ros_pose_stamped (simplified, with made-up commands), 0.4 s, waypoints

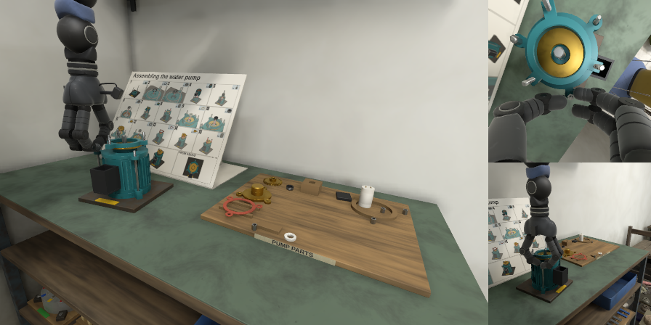R 647 4 129, -1 0 -100, -98 -18 1, 8, tips 0 -16 158, 15 15 160, -15 14 160. Base. Camera 141 -498 303, 93 20 -30, 22 -97 4
pose: {position: {x: 0.6471, y: 0.0037, z: 0.1292}, orientation: {x: 0.769, y: -0.639, z: -0.002, w: 0.002}}
gripper: {position: 0.0080}
thumb: {thumb_x: 0.0000, thumb_y: -0.0158, thumb_z: 0.1580}
index: {index_x: 0.0152, index_y: 0.0151, index_z: 0.1605}
middle: {middle_x: -0.0152, middle_y: 0.0144, middle_z: 0.1597}
base: {forward: 0.0000, left: 0.0000, turn_left: 0.000}

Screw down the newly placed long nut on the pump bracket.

pose: {position: {x: 0.6425, y: 0.0022, z: 0.1283}, orientation: {x: 0.913, y: -0.409, z: 0.001, w: 0.000}}
gripper: {position: 0.0000}
thumb: {thumb_x: 0.0000, thumb_y: -0.0108, thumb_z: 0.1590}
index: {index_x: 0.0152, index_y: 0.0141, index_z: 0.1605}
middle: {middle_x: -0.0152, middle_y: 0.0095, middle_z: 0.1607}
base: {forward: -0.0001, left: 0.0000, turn_left: 0.000}
